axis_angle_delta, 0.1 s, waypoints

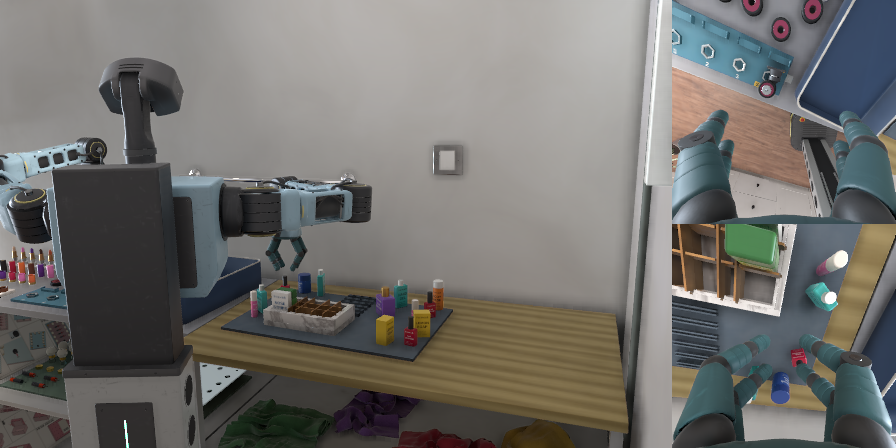R 503 -248 133, -2 1 -100, 23 97 0, 30, tips 19 -22 131, 19 24 131, -19 21 131, -19 -21 131. L 509 286 254, 0 0 -100, 0 -100 0, 112, tips 19 66 131, 19 -66 131, -19 -66 131, -19 66 131. Base. Camera -1180 -402 599, 98 1 -20, 0 -100 -2

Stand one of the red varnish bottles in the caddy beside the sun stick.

right position: 6.1 1.0 -0.2; rotation: -0.04 -0.08 1.00 7.5; gripper: 1.8; thumb: 0.0 0.6 -0.2; index: 0.0 -0.9 -0.3; middle: 0.0 -0.9 -0.3; ring: 0.0 0.9 -0.3
left position: 0.0 0.0 0.0; rotation: -0.93 -0.34 0.16 0.1
base: 0.0 0.0 0.0
